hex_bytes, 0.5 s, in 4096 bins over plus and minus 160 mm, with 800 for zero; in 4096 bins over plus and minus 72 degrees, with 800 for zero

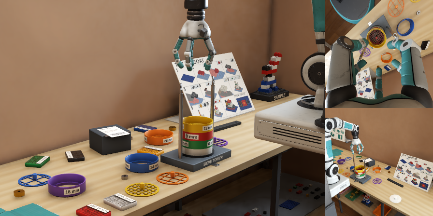R 109 303 1781, 0 100 0, -74 0 68, 78, tips 0 -52 147, 43 -14 147, 26 36 147, -26 36 147, -43 -14 147. Base. Camera 646, 0 25 97, 100 0 0

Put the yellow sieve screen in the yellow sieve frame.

D5D72092F800800800AB78008777F47858237E77B27967E784E7927E788181D7E7800800800
